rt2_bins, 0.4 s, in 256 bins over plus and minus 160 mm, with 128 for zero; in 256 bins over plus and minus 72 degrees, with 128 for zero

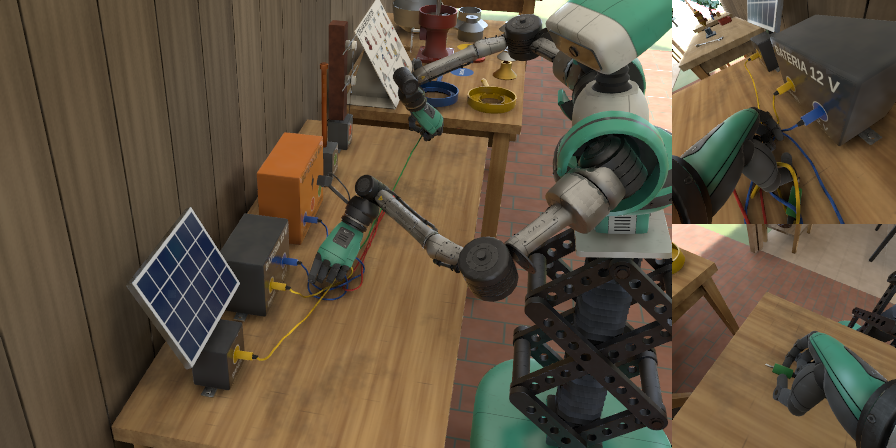R 476 -428 868, 30 -38 -88, -95 -8 -29, 3, tips 18 33 107, 18 57 108, 7 46 62, -10 43 56, -22 42 50. L 602 261 836, 34 -6 -94, -16 -99 0, 11, tips 18 -29 106, 18 -66 108, 6 -43 74, -10 -41 64, -22 -39 58. Base. Camera 258 1546 1807, 20 -82 -53, -97 -23 0

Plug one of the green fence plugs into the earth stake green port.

0 128 128 128 128 128 128 255 128 128 128 128 128 128 128 128 128 128 128 128 128 128 128 124 128 137 128 128 127 228 128 128 128 128 129 128 128 128 128 128 129 129 128 128 129 128 128 128
